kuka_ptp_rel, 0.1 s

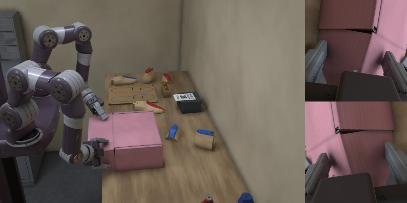R joints 27 22 58 112 -73 -60 53, 352 -133 86, 51 67 -54, 2 -64 -77, 94. L joints 28 20 60 113 -71 -60 52, 347 132 86, 53 -65 -55, 1 -64 77, 94. Torso joints 715. Base. Camera 421 -1293 949, 10 88 -47, 99 -11 0

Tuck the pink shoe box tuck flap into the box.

L: PTP_REL {A1 0.01, A2 0.07, A3 0.04, A4 -0.08, A5 0.01, A6 -0.01, A7 -0.04}
